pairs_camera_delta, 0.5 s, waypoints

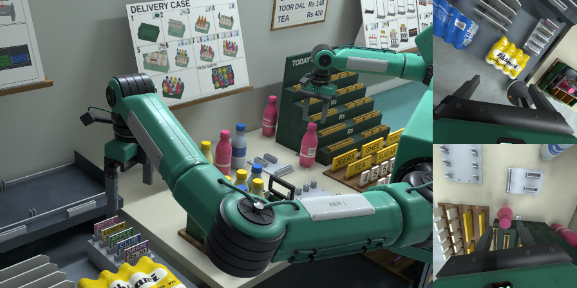R 327 -91 1912, -7 90 43, -84 -28 46, 54. L -171 94 1145, -7 90 43, 46 -36 81, 110. Base. Camera 901, 7 -90 -43

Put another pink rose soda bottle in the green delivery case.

R: position x=-4 y=+27 z=+11 rotation rx=+0.1 ry=-0.1 rz=+0.2 | L: position x=+0 y=+0 z=+0 | base forward=+0 left=+0 turn_left=+0.0
